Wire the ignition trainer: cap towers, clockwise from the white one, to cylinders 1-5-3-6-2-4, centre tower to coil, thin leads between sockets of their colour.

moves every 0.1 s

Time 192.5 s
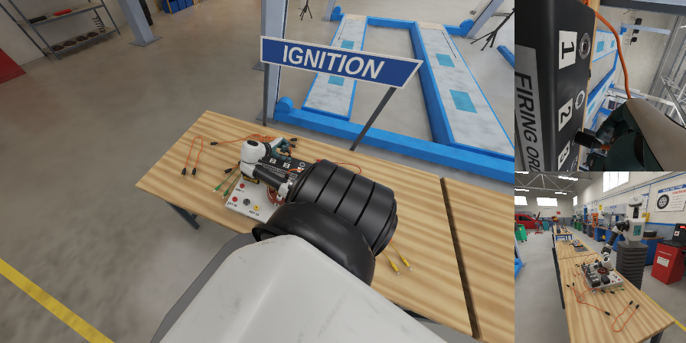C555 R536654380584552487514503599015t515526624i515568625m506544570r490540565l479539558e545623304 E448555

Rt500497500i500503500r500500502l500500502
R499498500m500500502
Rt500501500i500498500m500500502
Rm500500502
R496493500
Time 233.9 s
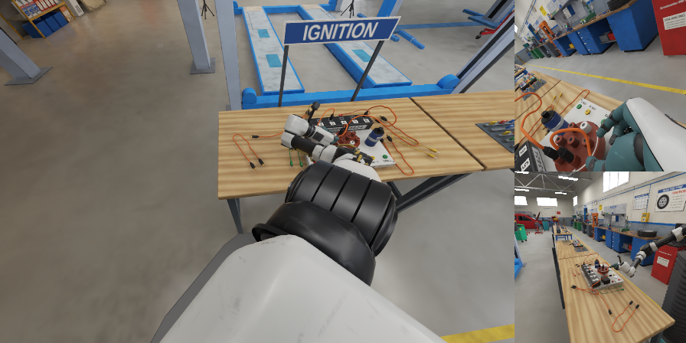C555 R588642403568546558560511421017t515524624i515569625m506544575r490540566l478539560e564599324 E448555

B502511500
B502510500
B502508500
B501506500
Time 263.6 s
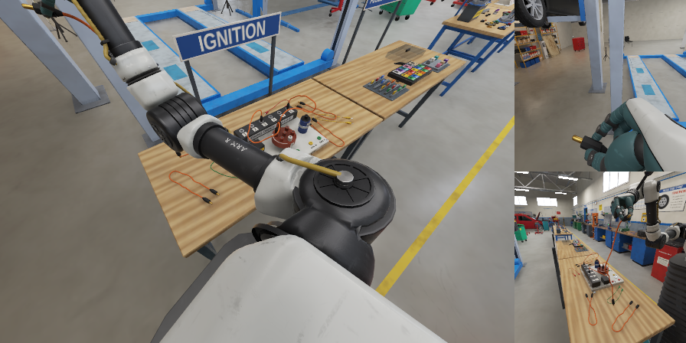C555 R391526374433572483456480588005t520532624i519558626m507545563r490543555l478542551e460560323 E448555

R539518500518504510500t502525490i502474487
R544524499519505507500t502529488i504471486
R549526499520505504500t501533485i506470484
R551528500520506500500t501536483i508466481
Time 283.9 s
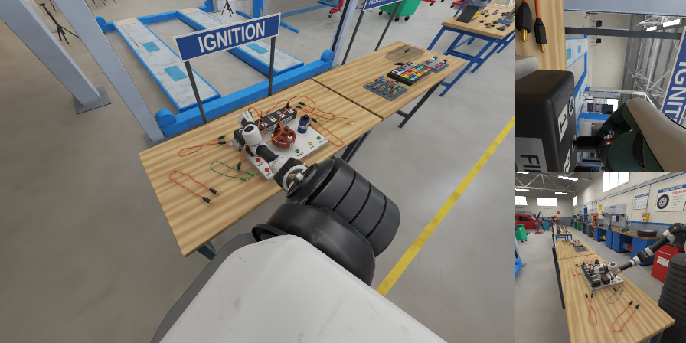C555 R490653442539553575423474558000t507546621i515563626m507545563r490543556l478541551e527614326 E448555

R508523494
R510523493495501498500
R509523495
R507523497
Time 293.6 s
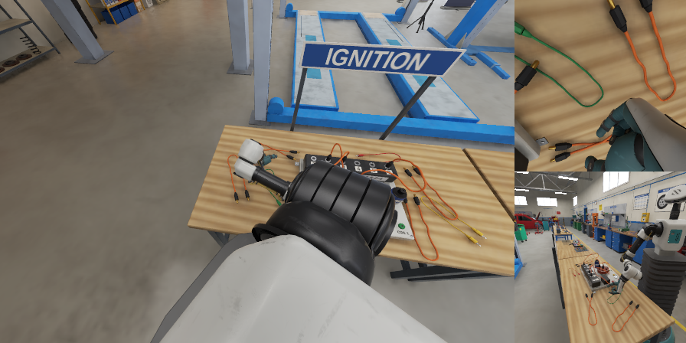C555 R514656378571543556445583506017t515524624i515569626m506543574r490540566l478539559e549623301 E448555

R452498525497502506500
R447497522497503507500
R443497514496503507500
R442498507496503508500
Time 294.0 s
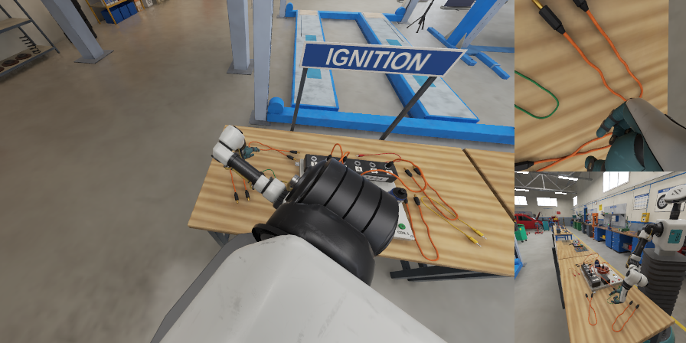C555 R493656387569553550438578504017t515524624i515569626m506543574r490540566l478539559e523625307 E448555

R441497502497503508500
R442497498497502507500
R442497495497502507500
R442498493497503507500
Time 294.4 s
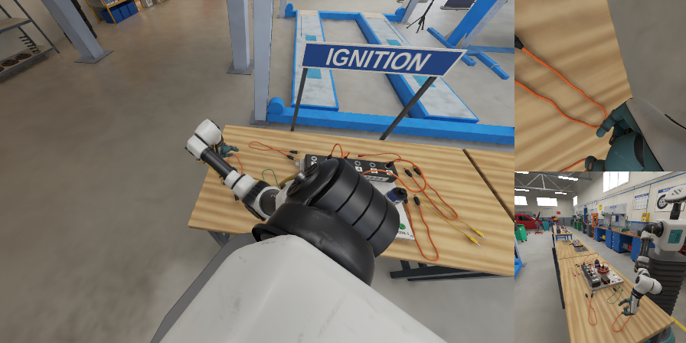C555 R467656387565562544430571503017t515524624i515569626m506543574r490540566l478539559e500621308 E448555

R444498490497503507500
R444497488497503508500
R444497486496503508500
R444497484496503508500
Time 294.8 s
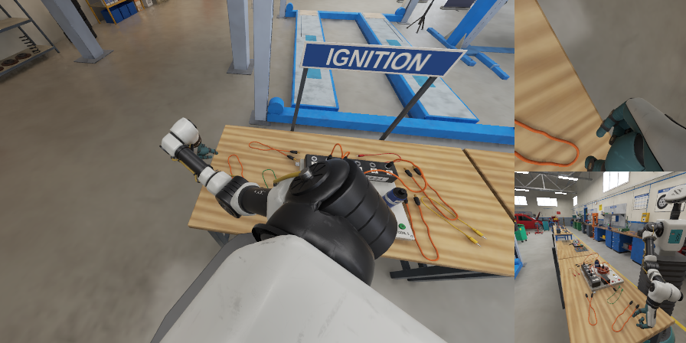C555 R446656383560570539424565503017t515524624i515569626m506543574r490540566l478539559e483613307 E448555

R446498481497503508500
R448498477497502507500
R451497470497502507500
R455497465496503508500
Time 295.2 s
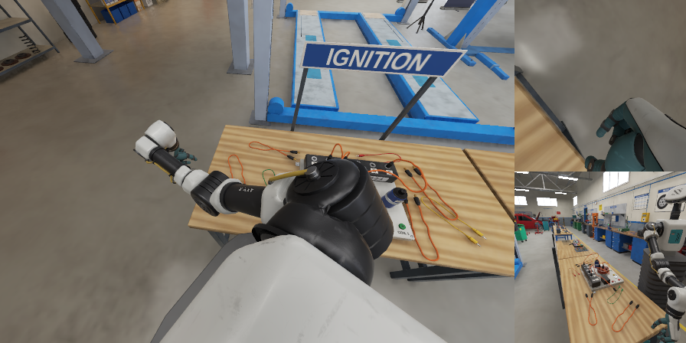C555 R420656372554578532417556503017t515524624i515569626m506543574r490540566l478539559e470604304 E448555

R463498462496503507500
R469498462497503506500
R476498467498502505500
R482498475
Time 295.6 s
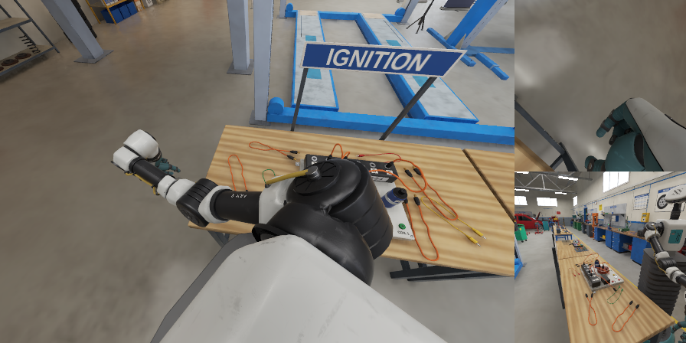C555 R407656358548584526413549504017t515524624i515569626m506543574r490540566l478539559e464602296 E448555

R491498486
R497498495500500501500
hold
R501499499
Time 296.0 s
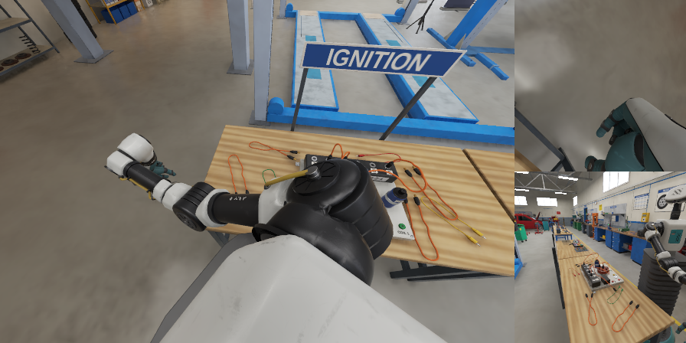C555 R404656354546585525412547504017t515524624i515569626m506543574r490540566l478539559e463602294 E448555

hold
B500501495
B499503487
B498505477
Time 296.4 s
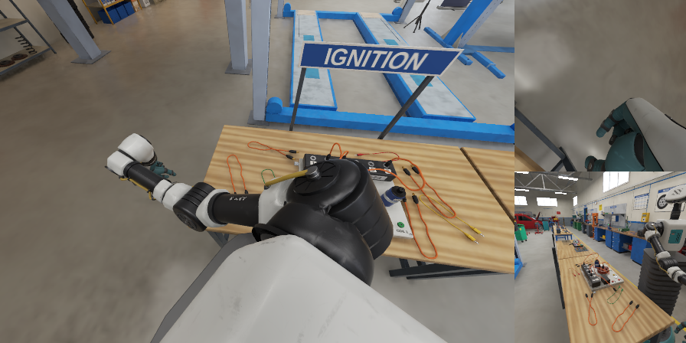C555 R404656354546585525412547504017t515524624i515569626m506543574r490540566l478539559e464602294 E448555

B496506468
B496508458
B495510450
B495512443
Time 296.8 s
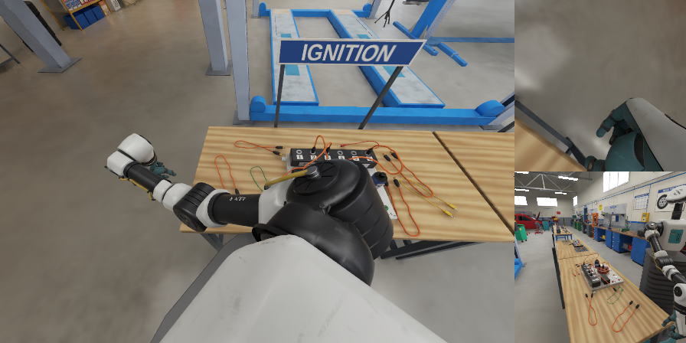C555 R404656354546585525412547504017t515524624i515569626m506543574r490540566l478539559e463602294 E448555

B494513436
B494514431
B494515426
B494515423
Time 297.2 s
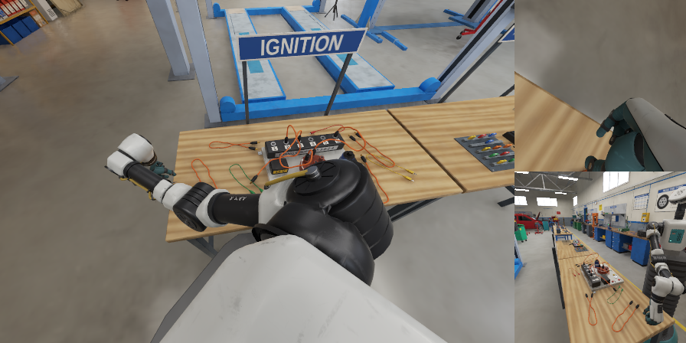C555 R404656354546585525412547504017t515524624i515569626m506543574r490540566l478539559e463602294 E448555

B493516419
B492517417
B493517418
B493516418
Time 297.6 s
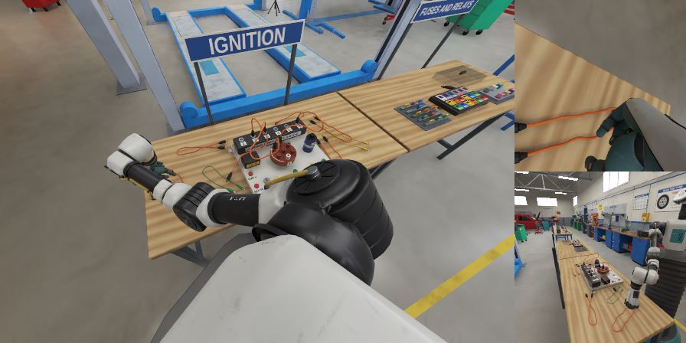C555 R404656354546585525412547504017t515524624i515569626m506543574r490540566l478539559e465602294 E448555

B493516420
B493516422
B494515428
B494513432
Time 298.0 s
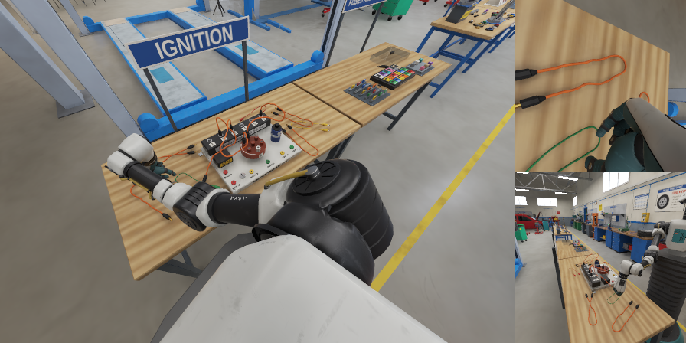C555 R404656354546585525412547504017t515524624i515569626m506543574r490540566l478539559e463602295 E448555

B495512440
B495511446
B496509453
B496507462
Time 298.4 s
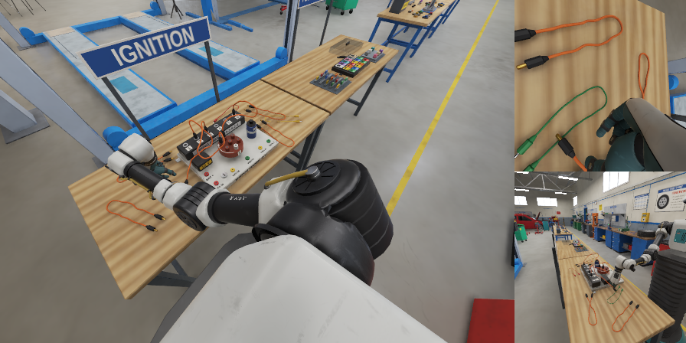C555 R404656354546585525412547504017t515524624i515569626m506543574r490540566l478539559e463602295 E448555

B497506471
B498504480
B499502490
hold
